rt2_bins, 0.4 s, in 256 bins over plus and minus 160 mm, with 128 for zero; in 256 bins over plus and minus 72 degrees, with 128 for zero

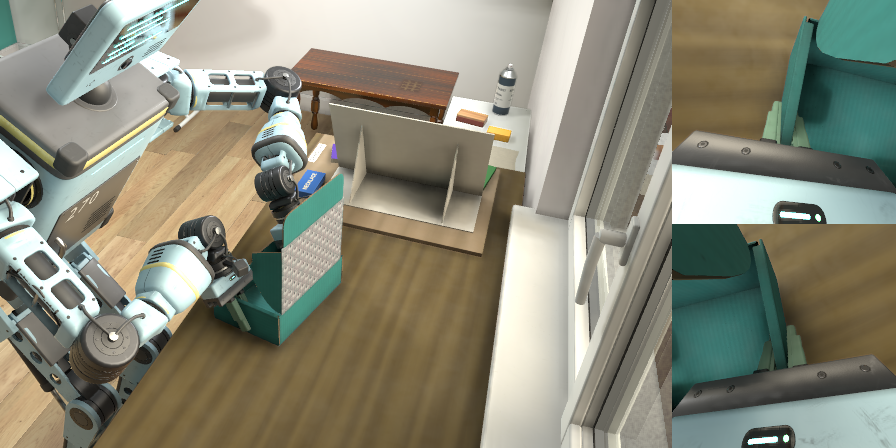R 465 -26 27, 52 -8 -85, -17 -99 0, 10. L 508 216 27, 51 -10 -85, -18 -98 0, 9. Base. Camera 951 -975 1002, -26 79 -56, 93 35 7

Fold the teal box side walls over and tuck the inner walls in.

0 107 174 128 128 128 118 233 126 175 127 127 127 116 245 128 128 128
